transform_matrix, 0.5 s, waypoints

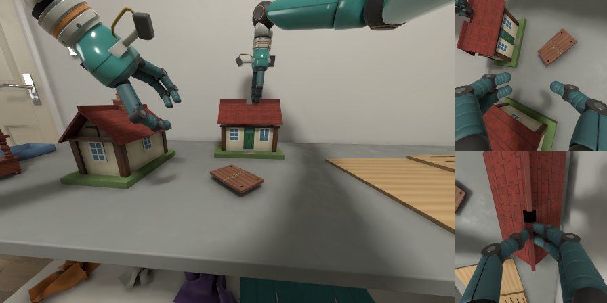R 488 -557 198, 6 -3 -100, 63 -78 6, 2, tips 0 -10 145, 12 9 146, -12 9 146. L 459 -210 165, 0 -70 -71, -64 55 -54, 59, tips 0 39 137, 12 -38 138, -12 -38 138. Base. Head -46 18. Camera 160 -67 185, 66 -68 -31, -72 -70 0
right matrix: 0.775 0.629 0.058 0.488 0.631 -0.775 -0.029 -0.557 0.027 0.060 -0.998 0.198; gripper: 0.002; thumb: 0.000 -0.010 0.145; index: 0.012 0.009 0.146; middle: -0.012 0.009 0.146
left matrix: -0.769 -0.639 0.004 0.459 -0.458 0.548 -0.700 -0.210 0.445 -0.540 -0.714 0.165; gripper: 0.059; thumb: 0.000 0.039 0.137; index: 0.012 -0.038 0.138; middle: -0.012 -0.038 0.138
base: 0.000 0.000 0.000
head: -0.799 0.314

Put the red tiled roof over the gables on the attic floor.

right matrix: 0.775 0.629 0.058 0.488 0.632 -0.775 -0.028 -0.557 0.027 0.059 -0.998 0.190; gripper: 0.000; thumb: 0.000 0.013 0.132; index: 0.012 -0.009 0.136; middle: -0.012 -0.008 0.138
left thumb: 0.000 0.038 0.137; index: 0.012 -0.038 0.139; middle: -0.012 -0.037 0.138
